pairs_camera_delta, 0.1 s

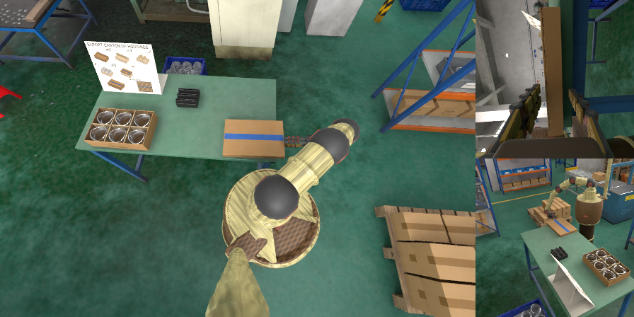R 297 -96 1129, -100 -1 7, 6 39 92, 56. Base. Camera 1022, 0 -39 -92

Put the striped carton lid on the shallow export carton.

position x=+0 y=+1 z=-1 grip=-40 | base forward=+0 left=+0 turn_left=+0.0
